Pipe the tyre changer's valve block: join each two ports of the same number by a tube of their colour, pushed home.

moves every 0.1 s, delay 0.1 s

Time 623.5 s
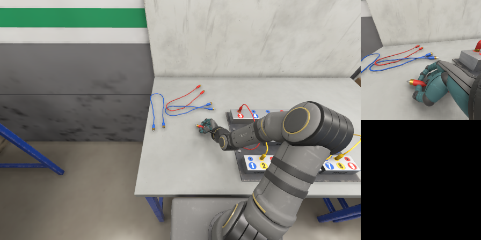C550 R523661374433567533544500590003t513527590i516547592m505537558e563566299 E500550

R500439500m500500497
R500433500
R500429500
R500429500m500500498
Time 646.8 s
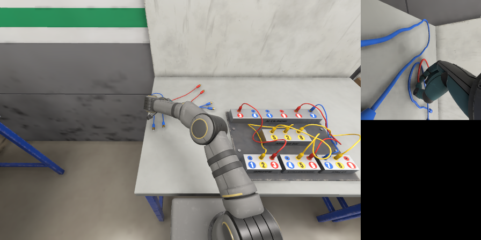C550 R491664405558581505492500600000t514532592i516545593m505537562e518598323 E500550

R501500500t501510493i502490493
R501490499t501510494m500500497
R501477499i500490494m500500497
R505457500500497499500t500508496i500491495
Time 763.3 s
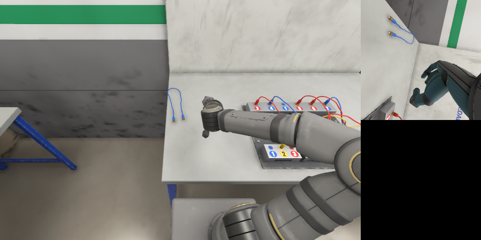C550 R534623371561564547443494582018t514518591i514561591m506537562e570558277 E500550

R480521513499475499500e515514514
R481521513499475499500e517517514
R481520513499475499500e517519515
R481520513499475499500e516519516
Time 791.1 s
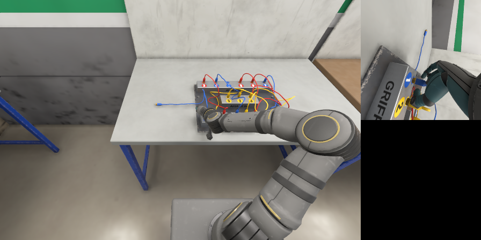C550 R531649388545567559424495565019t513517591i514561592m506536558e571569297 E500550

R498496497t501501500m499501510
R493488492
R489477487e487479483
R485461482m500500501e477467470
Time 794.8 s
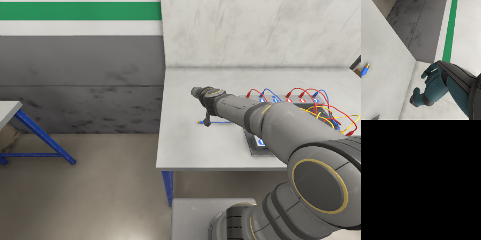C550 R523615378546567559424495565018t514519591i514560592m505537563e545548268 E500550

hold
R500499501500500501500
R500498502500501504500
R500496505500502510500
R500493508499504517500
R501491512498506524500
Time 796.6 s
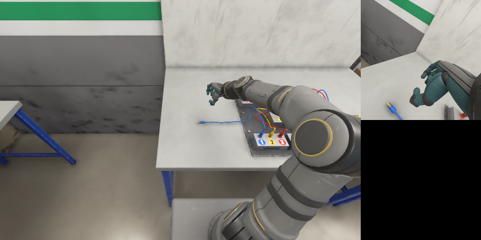C550 R530626385467594509488486598018t514519591i514560592m505537563e555554283 E500550

R511515498487510506500
R506509498
hold
hold
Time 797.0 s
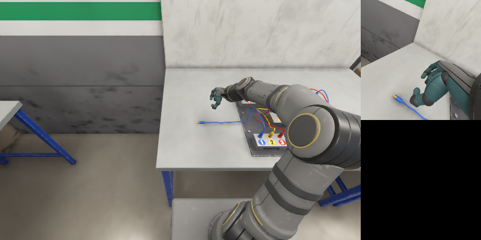C550 R533631384461592500499500600018t514519591i514560592m505537563e555555287 E500550

R501500500
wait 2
R504512500500500502500
R507524500500500504500
R509533500499500510500
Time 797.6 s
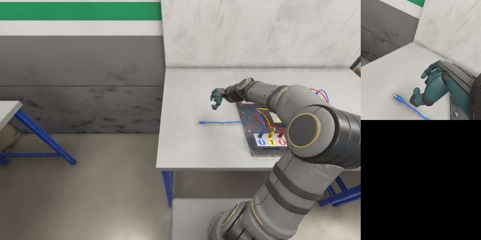C550 R534633384460592500499500600018t514519591i514560592m505537563e555555287 E500550

R510534501499500517500
R509532500499500522500
R509530501500500524500
R506531501501501523500
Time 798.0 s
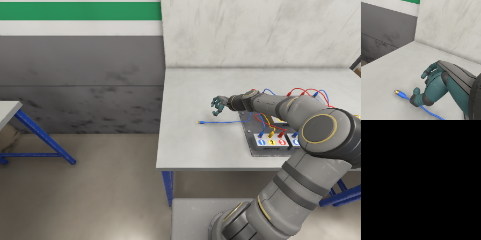C550 R536643384445584499499501600018t514519591i514560592m505537563e567562291 E500550

R503533501501501521500
R498533500500501515500
R494530500
R494521500
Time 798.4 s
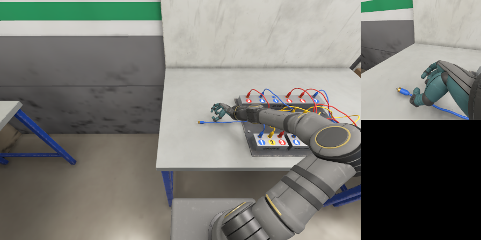C550 R535653384429570500500500600018t514519591i514560592m505537563e582579294 E500550

hold
hold
hold
hold
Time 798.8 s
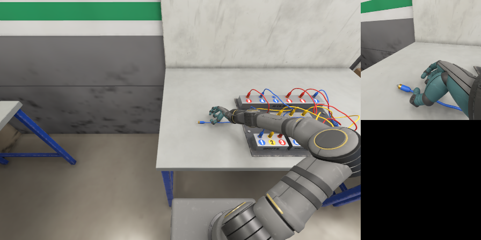C550 R534656384428570500500500600018t514519591i514560592m505537563e584581295 E500550

R491504499
R482509499
R475514499500501500500
R474517499
R480519499
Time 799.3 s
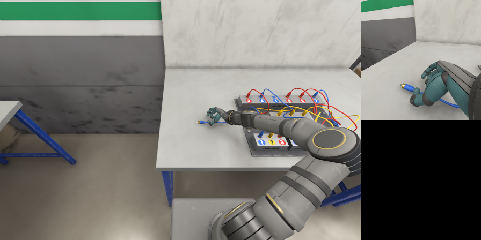C550 R530659384428570500500500600018t514519591i514560592m505537563e584583296 E500550

R487518499
R494513500
hold
hold
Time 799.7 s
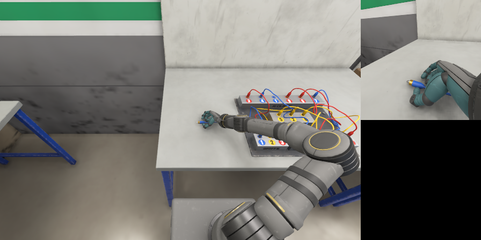C550 R525664383428570500501500600018t514519591i514560592m505537563e586589298 E500550

Rt500503500i500497500
Rt500505500i500495500
R500501500
Ri500495500
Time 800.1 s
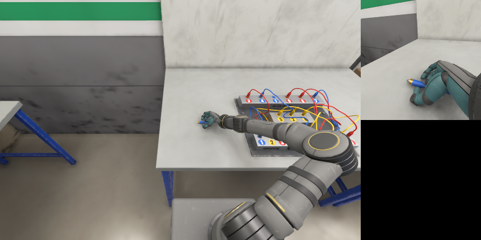C550 R525665384428570500501500600012t514522591i514557591m505537562e586589298 E500550

Rt500502500i501495500
hold
Rt500502500i501495500
Rt500503500i500495500
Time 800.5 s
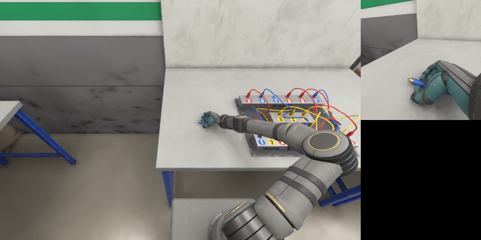C550 R525665383428570500501500600008t515524591i515552591m505537562e586589298 E500550

Ri500495500
Rt499503500i500495500
Rt499501499i500498499
Rt500506497i501494497m500500498
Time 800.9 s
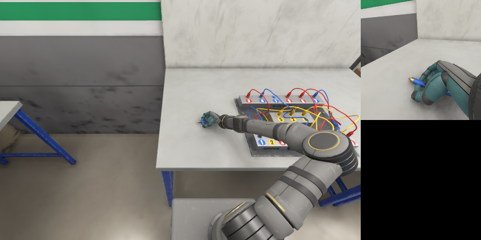C550 R525665384428570500501500600005t515525591i515549592m505537562e586589298 E500550

Rt501511495i502490494m501500497
hold
R500499500t500506497i501494497m500500497
R500490500t500505498i501495498
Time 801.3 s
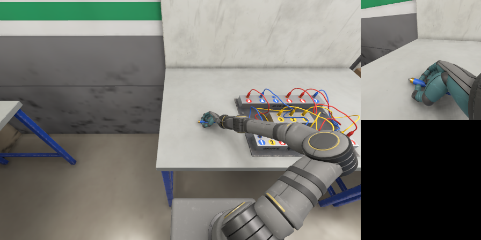C550 R525665383428570500501500600004t515526590i515548591m506537560e586589298 E500550

R500479501m500500497
R500462501
R500449500m500500497
R500439500
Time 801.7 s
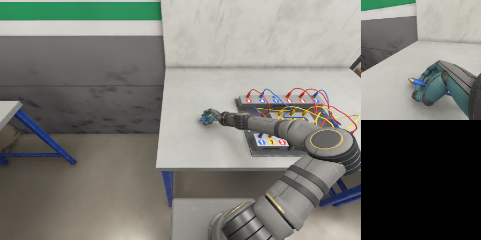C550 R525658384428570500501500600004t515526590i516548591m505538558e584585297 E500550

R500433500
R500429500t500506498m500500498
R500428500i501494497m500500498
R500429500t501508497i501493496m500500498
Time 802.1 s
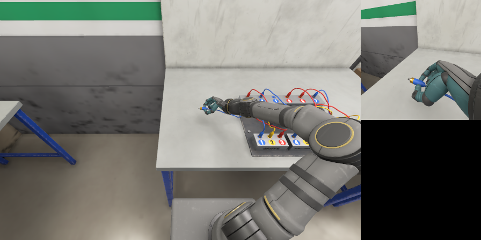C550 R525638384428570500501500600004t514526590i516548592m505538556e576570292 E500550

R500432500t501509497i501492496m500500498
R499439500t501510496i502491495m500500498
R499448499t501511495i502490494m500500498
R499465500t502512494i503489493
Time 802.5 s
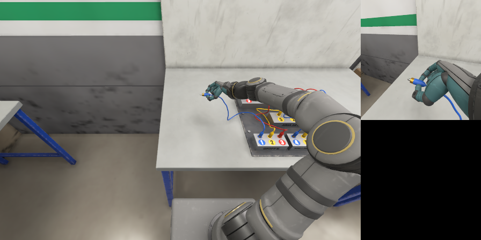C550 R525617384428570500501500600003t514527590i516548592m505538554e566559285 E500550

R500480500t502508497i501492496
Rt501505498i500494497
hold
hold
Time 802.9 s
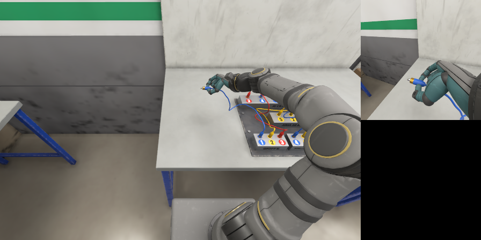C550 R525610383428570500501500600003t514527590i515548592m505538553e561556283 E500550

hold
hold
B501498500
B506491500
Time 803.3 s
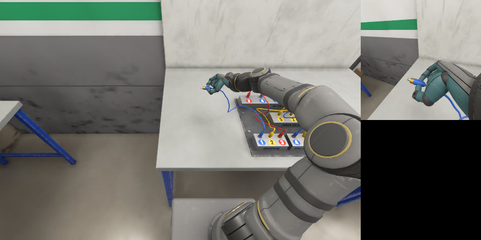C550 R525610384428570500501500600003t514527590i515548592m505538553e562556283 E500550

B513479500
B521467501
B527456501
B532450501
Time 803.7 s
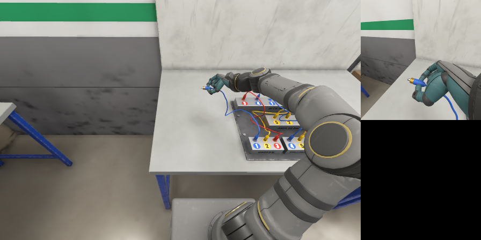C550 R526610384428570500501500600003t514527590i515548592m505538553e562556283 E500550

B534446501
B534447501
B532450501
B527457501
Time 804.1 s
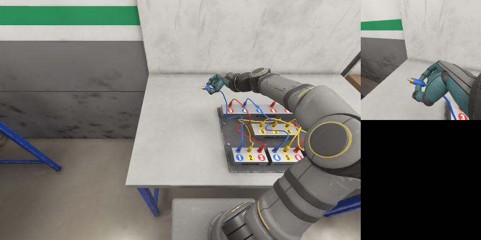C550 R525610383428570500501500600003t514527590i515548592m505538553e559556281 E500550

B521467500
B513479500
hold
hold
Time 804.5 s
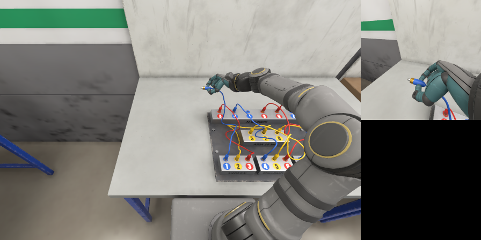C550 R525611383428569500501501600003t514527590i515548592m505538553e560556282 E500550

hold
hold
hold
R514499502500504493500
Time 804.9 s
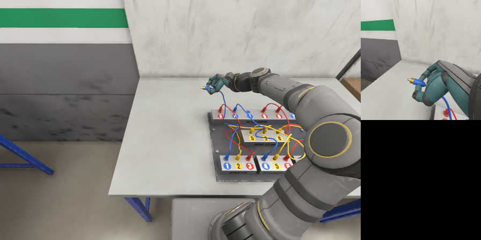C550 R525610383428570500501500600003t514527590i515548592m505538553e561556283 E500550

R527498503499507486500
R540497504498512478500
R545497504497514472500
R546497504496516469500
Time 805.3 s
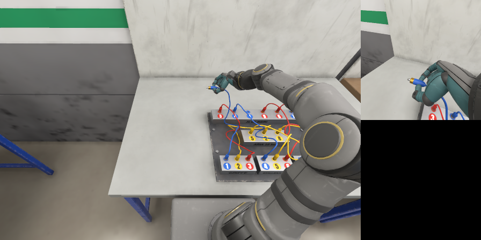C550 R533611384439579504508501600003t514527590i515548592m505538553e558554281 E500550

R545497505495517467500t500507497i501493496
R543496505494518467500t501508497i502492495
R541497506493518467500t501509497i502491495
R540497506491517468500t501510496i502490494
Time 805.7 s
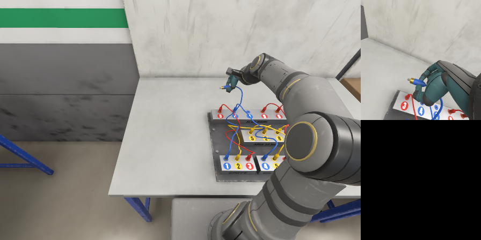C550 R548611386470595507526501597003t514527590i516547591m505538553e549551280 E500550

R539498507490517468500t502511495i502489493
R539499507488518468500
R539500507487518468500
R539501508485518469500
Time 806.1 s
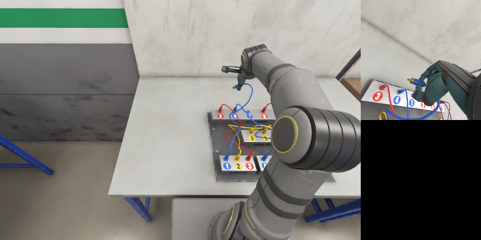C550 R561610387503600498543500590003t514527590i515547591m505538553e546552284 E500550

R540504508484518470500
R540510508483518471500
R540517508481517471500
R536526507480517472500
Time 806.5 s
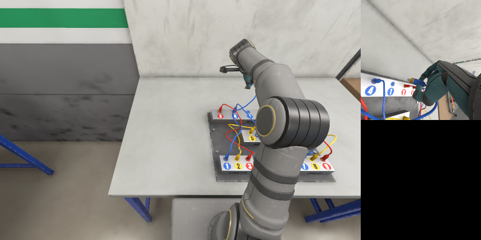C550 R574612389531593478559499581003t514527590i515547591m505538553e545558296 E500550

R531536507479517473500
R522549506479516476500
R515558504481514480500
R509560502487509486500
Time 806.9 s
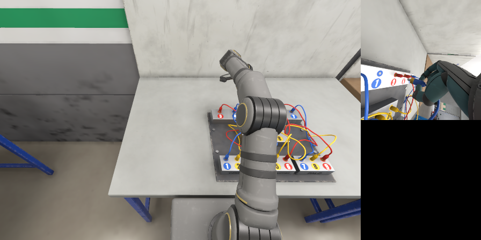C550 R584622390547574453572498569003t514527590i515547591m505538553e543572313 E500550

R505556501t501510496i502490495
R503547500t501506498i502493497
R502538500499500499500t501505498i501494497
R501525499
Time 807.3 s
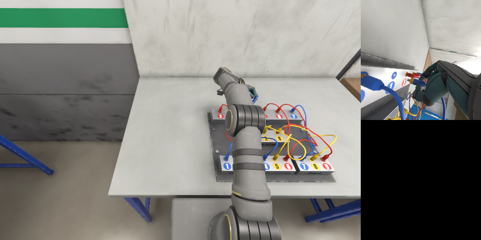C550 R586639390551565443576497565003t513527590i516547592m505538553e541587322 E500550

Ri500494497
R500505500
hold
hold
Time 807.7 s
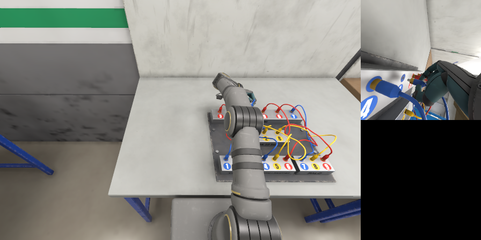C550 R586644390551565443576497565004t514526590i515547592m505538553e541589323 E500550

hold
R500501499501500500500e504499500
R500503499
R499504499502500500500
R500504499503500500500
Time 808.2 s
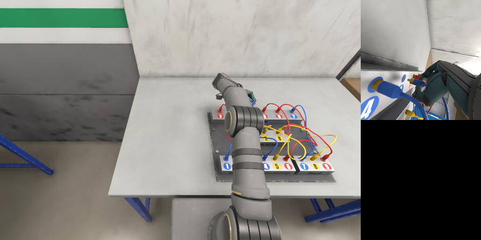C550 R586644390551565444576497565004t514526590i515547592m505538553e542589323 E500550

R499504500
R500505499
R500504500
R500505499
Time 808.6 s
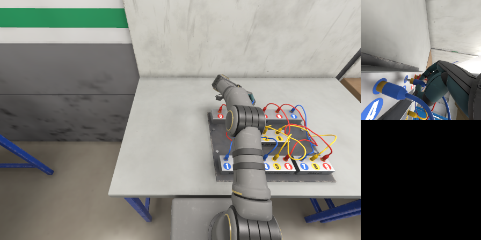C550 R585645390551566445576495565004t514526590i515547592m505538553e542589322 E500550

R500504499
R500505499
Ri501493496
Rt501507498
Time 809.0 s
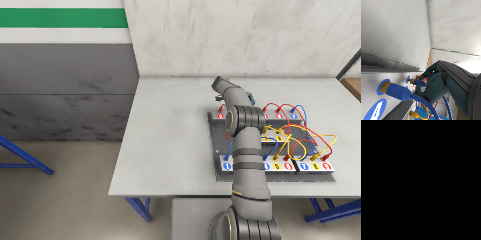C550 R585647390551567446576495565003t514527590i515547592m505538553e542589323 E500550

Rt501508497i502491495
Rt501509497i502490495
Rt502511496i502489494
Ri502488493
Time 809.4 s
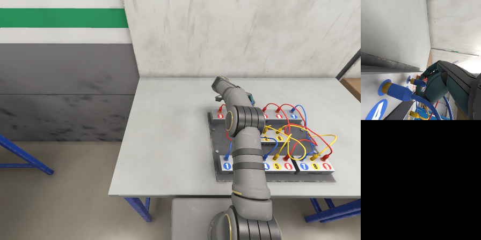C550 R585647390551567446576495565003t513527590i516547592m505538553e542589323 E500550

hold
hold
R500503499t503516492i503484489
R500505499t504518490i504483487
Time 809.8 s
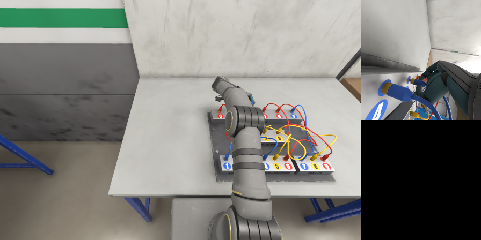C550 R585647390551567446576495565003t513527590i515547592m505538553e542589323 E500550

R500506498i504482487
R499508498
R499508498499500500500
Rt504518491
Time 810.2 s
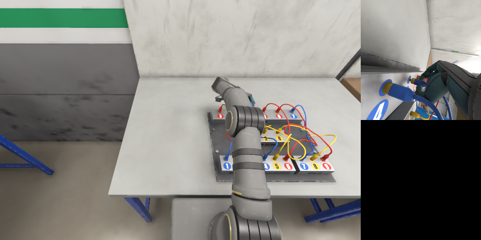C550 R585647390551567446576494565002t513528589i515548591m505538553e542589323 E500550

hold
hold
R498507499t505521488i505479484
R498509498t506526483i507475478
